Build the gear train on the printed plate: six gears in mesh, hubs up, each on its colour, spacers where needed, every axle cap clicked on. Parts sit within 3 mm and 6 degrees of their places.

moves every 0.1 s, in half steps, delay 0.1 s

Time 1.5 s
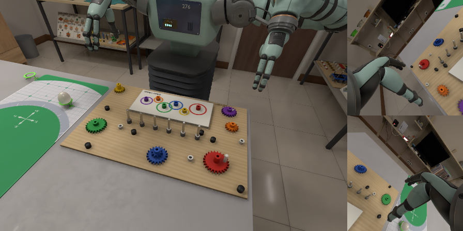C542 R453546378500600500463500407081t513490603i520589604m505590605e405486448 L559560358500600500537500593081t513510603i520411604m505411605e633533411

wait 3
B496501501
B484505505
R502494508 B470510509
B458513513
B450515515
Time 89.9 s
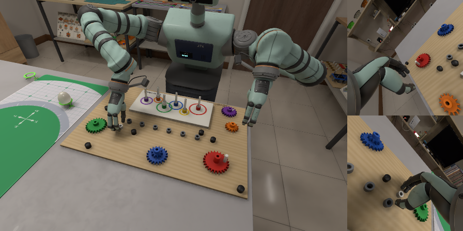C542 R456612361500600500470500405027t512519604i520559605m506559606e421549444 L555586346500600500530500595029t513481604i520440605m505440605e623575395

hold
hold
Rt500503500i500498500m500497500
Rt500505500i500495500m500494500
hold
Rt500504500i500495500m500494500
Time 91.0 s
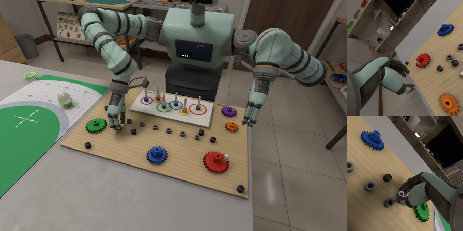C542 R456612361500600500470500405011t513526605i520551605m506548606e421549444 L555586346500600500530500595029t513481604i520440605m505440605e623575395

Rt500504499i499499499m499498499
hold
Rt501507498i499496499m499496499
hold
hold
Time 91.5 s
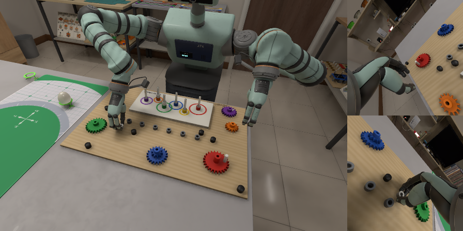C542 R456612361500600500470500405009t513527605i520550605m505547606e421549444 L555586346500600500530500595029t513481604i520440605m505440605e623575395

R503476510
R508454521
R521440544e498462523
R532438566
R538442579t500505499m501499499
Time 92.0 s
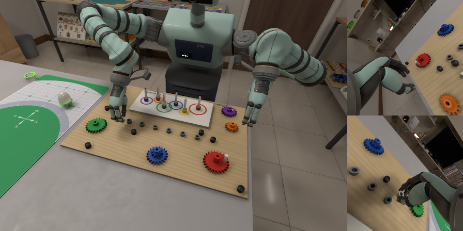C542 R458604366500600500470500405008t513527604i520550606m505545606e420544448 L555586346500600500530500595029t513481604i520440605m505440605e623575395

R541448582 L499496502
R542458586
R542464588
R538474579
R532486566
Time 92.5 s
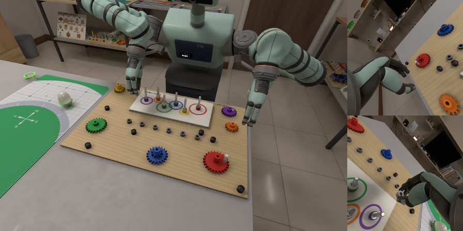C542 R469592388500600499470499405007t513527605i520550606m506545605e419535458 L555586346500600500530500595029t513481604i520440605m505440605e623575395

R521500542
R509508518
R502508506
hold
hold
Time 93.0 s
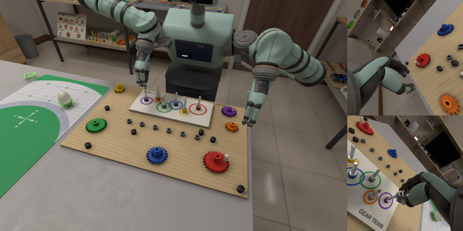C542 R474592397500600500470500405007t513527605i520550606m506545605e419533459 L555586346500600500530500595029t513481604i520440605m505440605e623575395

R501496504
Rt500505499m500500501
hold
hold
R498498501
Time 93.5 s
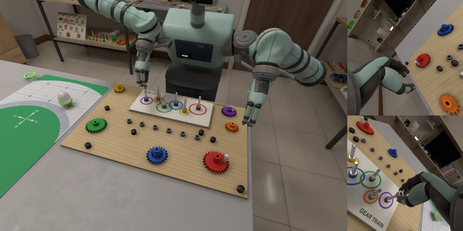C542 R474592397500600500470500405008t512528605i520550606m506546606e419533459 L555586346500600500530500595029t513481604i520440605m505440605e623575395

R498500501
R498504501
R501508502
R501510502
R499510502
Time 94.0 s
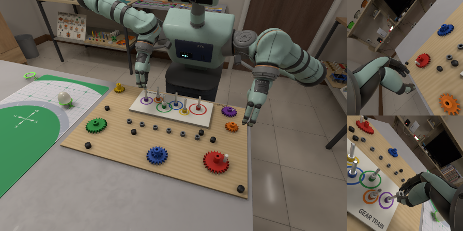C542 R474594397500600500470500405008t512528605i520550606m506546606e419534459 L555586346500600500530500595029t513481604i520440605m505440605e623575395

R499512502
R499518502
R499524502
R501530502
R501528502m500499499
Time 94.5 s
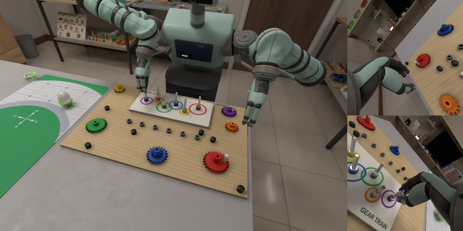C542 R474599397500600500470500405008t512528605i520550606m506546606e418536457 L555586346500600500530500595029t513481604i520440605m505440605e623575395

R501522504
R501514504
R501506502
hold
R499498502
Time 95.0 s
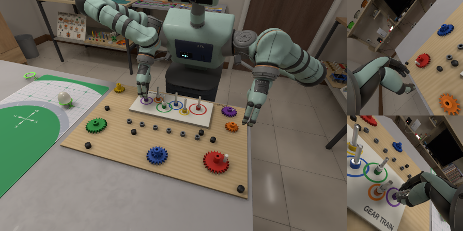C542 R474605397500600500470500405008t512528605i520550606m506545606e418538455 L555586346500600500530500595029t513481604i520440605m505440605e623575395

hold
hold
Rt501504499
Rt500501500i500499500
Rt500499500i500501500m500501500
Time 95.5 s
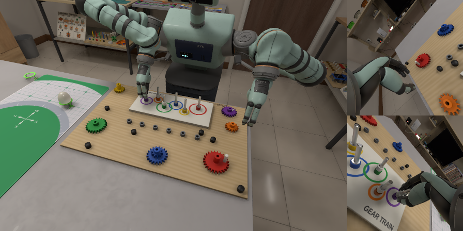C542 R474605397500600500470500405008t512527605i520550606m506545606e418538455 L555586346500600500530500595029t513481604i520440605m505440605e623575395

Rt500499500i500502500m500502500
Rt500498500i500502500m500503500
Rt500497500i500503500m500503500
Rt500494500i500505500m500507500
Rt500492500i500508500m500512500
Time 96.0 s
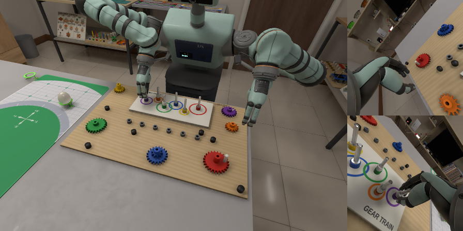C542 R474605397500600500470500405013t512525605i520553606m506548605e418538455 L555586346500600500530500595029t513481604i520440605m505440605e623575395

Rt501495500i500506500
hold
Rt501500500
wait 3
R499496502t500499500
R495484506
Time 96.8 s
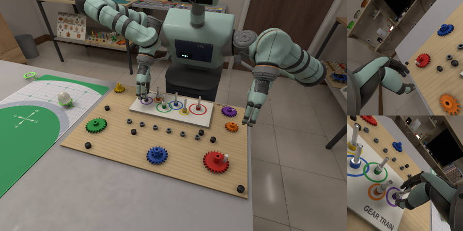C542 R474605397500600500470500405028t513519605i520560606m506560606e418538455 L555586346500600500530500595029t513481604i520440605m505440605e623575395

R486474510
R466470525
R443472540
R429478550
R424484554501500502500
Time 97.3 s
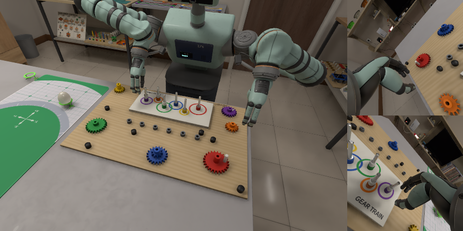C542 R467600402500600500470500405029t513518605i520560606m506560606e412538465 L555586346500600500530500595029t513481604i520440605m505440605e623575395

R422490554
R423494552
R434502544
R450508535
R471512521
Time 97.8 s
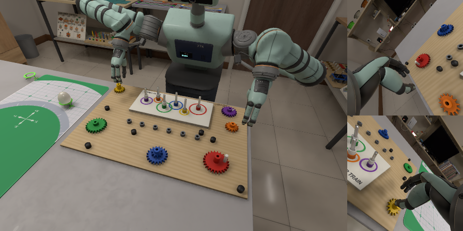C542 R447598416500600499470499405029t513518605i520560606m506560606e402548493 L555586346500600500530500595029t513481604i520440605m505440605e623575395

R490512509
R499512502
R501510502
R501506502
R501502502e503492495
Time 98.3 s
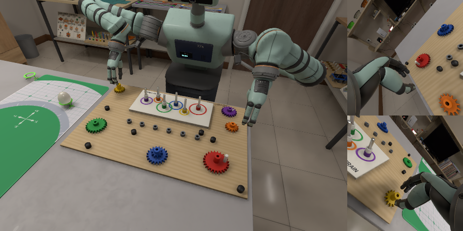C542 R443602418500600500470500405029t513518605i520560606m506560606e401551498 L555586346500600500530500595029t513481604i520440605m505440605e623575395

Re501490498
hold
hold
hold
hold
hold
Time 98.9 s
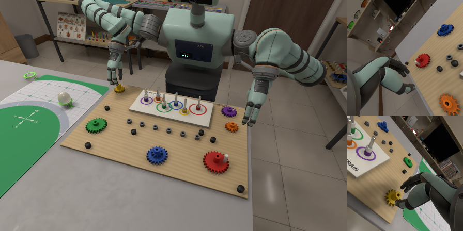C542 R443603418499600500470500405029t513518605i520560606m506560606e401550498 L555586346500600500530500595029t513481604i520440605m505440605e623575395

hold
R502508501e502488493
R504518501499500498500e505482490
R502518501e505482490
R501516502e505486490
R499510504e504490493
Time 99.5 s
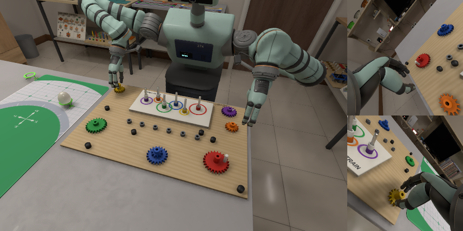C542 R443607418500600500470500405029t513518605i520560606m506560606e402548497 L555586346500600500530500595029t513481604i520440605m505440605e623575395

R499504502
hold
hold
hold
Rt500507500i500492500m500494500
hold
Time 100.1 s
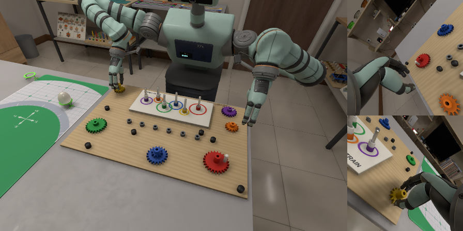C542 R443608418500600500470500405029t513518605i520560606m506560606e402547497 L555586346500600500530500595029t513481604i520440605m505440605e623575395

Ri500492500
Rt500506499i500492499m500494499
Rt500505500i500492499m500494500
Rt500501500i499497499
Rt500502499i499497499m499500500
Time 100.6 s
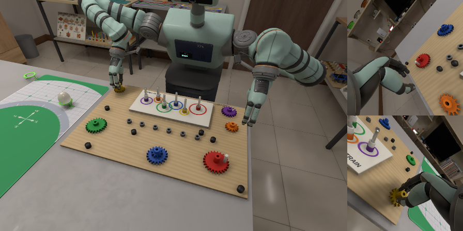C542 R443608418500600500470500405013t512525605i521550606m506551606e402547497 L555586346500600500530500595029t513481604i520440605m505440605e623575395

Rt501508497i498495498m499498498
Rt502514496i499493498m499496498
Rt502516495i498491497m500495497
hold
Rm500494497
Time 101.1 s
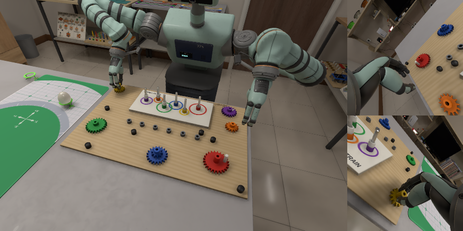C542 R443608418500600500470500405011t513526604i521549606m505551605e402547497 L555586346500600500530500595029t513481604i520440605m505440605e623575395

hold
Rt501513496
hold
R504482501
R508458500t501511497m500495498
R524438491501500502500t501509498i499493498m500496499e507478475
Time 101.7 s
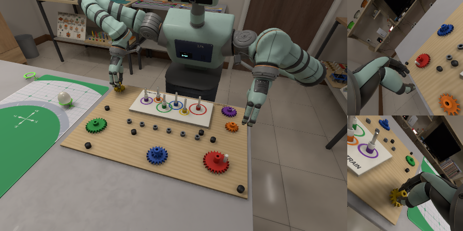C542 R444606418500600500470500405011t512527604i520549606m505551605e402547497 L555586346500600500530500595029t513481604i520440605m505440605e623575395

R550428477e519454444
R571434465500498500500t501511497e531440422
R583448457t501513496i498492497m500495498e539448405
R591460455t501514496e544462395
R595470454e550476392
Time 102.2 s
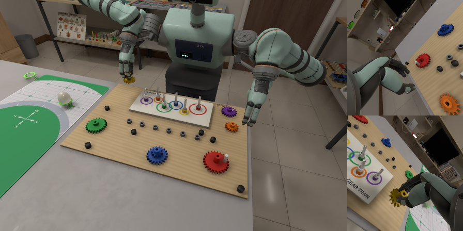C542 R460590409499600500471500404011t512526604i521548606m505551605e408535482 L555586346500600500530500596029t513481604i520440605m505440605e623575395

R594476452m500494497e560478397
R594480452
R595484454
R594488452
R594492450498498499500
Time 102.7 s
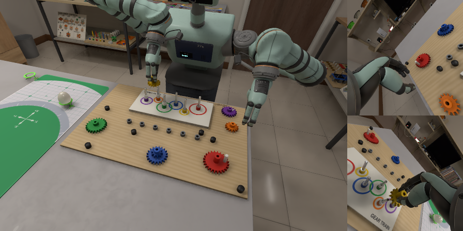C542 R487585395499600501471501404011t512526605i521548606m506550605e426528455 L555586346500600500530500596029t513481604i520440605m505440605e623575395

R594498450
R588502453
R579506458
R557510469
R528514483
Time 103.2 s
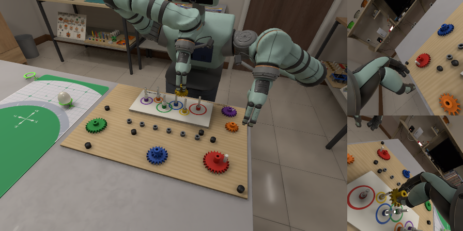C542 R511586382500600501471501404011t512526605i521548606m506550605e449527438 L555586346500600500530500596029t513481604i520440605m505440605e623575395

R507512496
Rt502512496m500495498
Rt502510497i498494498m500496499
R498496501
hold
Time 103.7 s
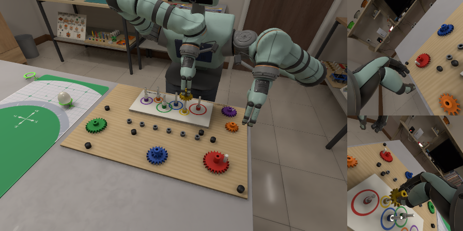C542 R513588381500600500471500404011t512526605i521549606m506551605e453528435 L555586346500600500530500595029t513481604i520440605m505440605e623575395

Rt501510497
hold
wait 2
R499498502500494500500
R498500501500488500500
R496504501500490500500
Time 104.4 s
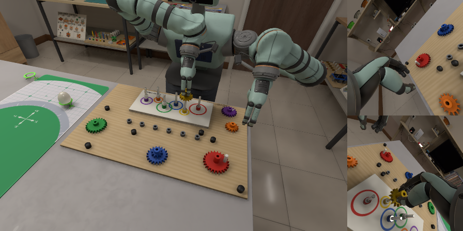C542 R513588381500600500473500404011t512526604i520549606m506550605e453529435 L555586346500600500530500595029t513481604i520440605m505440605e623575395

R497508503
R499508502
R499508502
R499512504
R499514504
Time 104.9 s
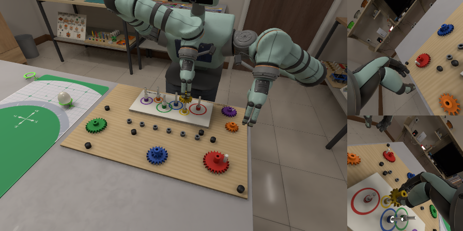C542 R513591380500600500477500403011t512526604i520549606m506550605e452530435 L555586346500600500530500595029t513481604i520440605m505440605e623575395

R499512502
R499508502
hold
hold
hold
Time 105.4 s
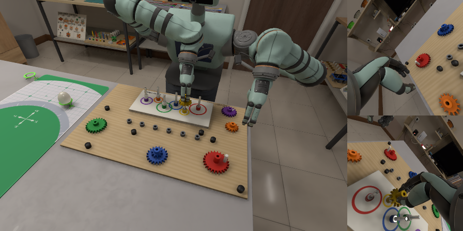C542 R513594381500600500477500403011t512526604i520549606m506550605e452532434 L555586346500600500530500595029t513481604i520440605m505440605e623575395

hold
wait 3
R499504502
R499512502500502500500
R499514502
R499514502
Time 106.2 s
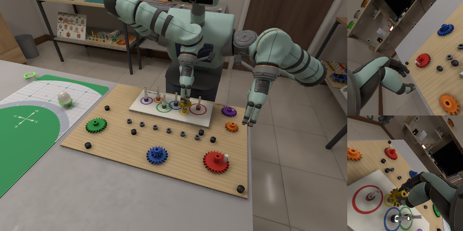C542 R513597381500600500476500403011t512526604i520549606m506550605e452532433 L555586346500600500530500595029t513481604i520440605m505440605e623575395

R499510502
R499508502
R499508502
R499508502
R499506502
